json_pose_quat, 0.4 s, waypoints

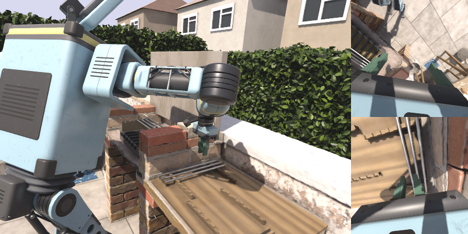R 289 -482 129, -1 0 -100, 57 82 0, 19. L 342 308 400, 0 0 -100, 0 100 0, 110. Base. Camera -538 -707 506, 89 39 -26, 41 -91 5
{"right": {"position": [0.289, -0.482, 0.129], "rotation": [0.003, -0.296, -0.955, -0.001], "gripper": 0.019}, "left": {"position": [0.342, 0.308, 0.400], "rotation": [0.001, 0.001, -1.000, 0.001], "gripper": 0.110}, "base": [0.000, 0.000, 0.000]}

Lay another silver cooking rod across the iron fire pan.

{"right": {"position": [0.290, -0.485, 0.039], "rotation": [0.000, -0.299, -0.954, -0.005]}}
